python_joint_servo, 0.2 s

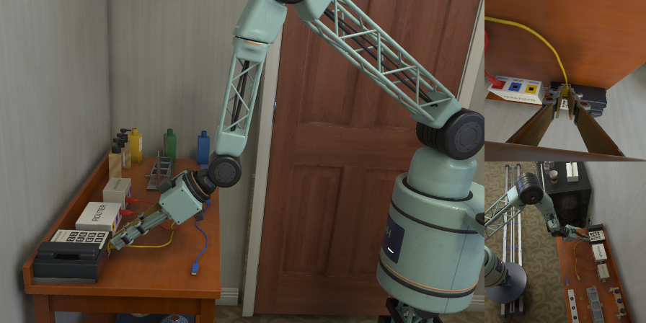R joints -11 53 119 12 -43 -2, 931 125 54, 77 0 -64, -1 100 0, 14. Torso joints 143. Camera 716 1161 652, -8 -94 -33, -100 6 8
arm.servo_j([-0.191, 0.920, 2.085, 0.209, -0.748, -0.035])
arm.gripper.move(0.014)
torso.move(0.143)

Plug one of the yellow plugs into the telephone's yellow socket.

arm.servo_j([-0.190, 0.927, 2.070, 0.210, -0.749, -0.037])
arm.gripper.move(0.000)
